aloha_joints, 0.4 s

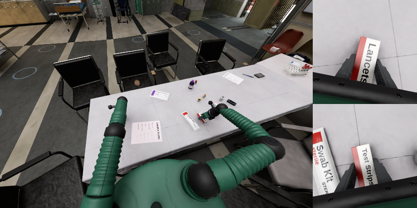R joints 96 83 67 91 100 -49 -11, 422 -585 23, 31 1 -95, 2 -100 0, 40. L joints -23 83 -25 37 3 60 86, 681 126 22, 14 34 -93, 93 -37 0, 45. Torso joints 628. Base. Camera 104 -30 848, 58 -21 -79, -34 -94 0
[-0.396, 1.445, -0.429, 0.641, 0.060, 1.047, 1.502, 0.41, 1.681, 1.454, 1.172, 1.588, 1.754, -0.856, -0.194, 0.37, 0.628, 0.000, 0.000, 0.000]

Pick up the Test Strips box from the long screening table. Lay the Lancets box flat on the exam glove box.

[-0.403, 1.312, -0.409, 0.768, 0.052, 1.041, 1.394, 0.33, 1.709, 1.367, 1.241, 1.647, 1.820, -0.915, -0.185, 0.28, 0.628, 0.000, 0.000, 0.000]
